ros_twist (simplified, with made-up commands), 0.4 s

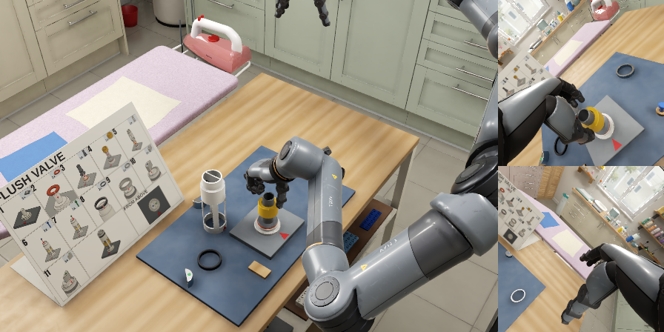R 586 -231 1302, 0 0 -100, 100 0 0, 96, tips 17 -13 122, 29 106 123, 6 107 125, -18 107 121. L 528 65 987, -1 1 -100, -94 33 1, 58, tips 16 -10 124, 27 -84 125, 6 -84 125, -13 -40 66. Base. Camera 143 916 1940, 34 -65 -68, -89 -45 0

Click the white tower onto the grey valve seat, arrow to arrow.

right_twist: {linear: {x: 0.000, y: 0.000, z: 0.000}, angular: {x: 0.00, y: 0.00, z: 0.00}}
right_gripper: {position: 0.096}
right_thumb: {thumb_x: 0.000, thumb_y: 0.000, thumb_z: 0.000}
right_index: {index_x: 0.000, index_y: 0.000, index_z: 0.000}
right_middle: {middle_x: 0.000, middle_y: 0.000, middle_z: 0.000}
right_ring: {ring_x: 0.000, ring_y: 0.000, ring_z: 0.000}
left_twist: {linear: {x: 0.095, y: 0.037, z: 0.163}, angular: {x: 0.00, y: -0.01, z: -0.11}}
left_gripper: {position: 0.059}
left_thumb: {thumb_x: 0.000, thumb_y: 0.003, thumb_z: 0.000}
left_index: {index_x: 0.000, index_y: 0.000, index_z: 0.000}
left_middle: {middle_x: 0.000, middle_y: 0.000, middle_z: 0.000}
left_ring: {ring_x: 0.000, ring_y: 0.000, ring_z: 0.000}
cmd_vel: {linear: {x: 0.000, y: 0.000}, angular: {z: 0.000}}
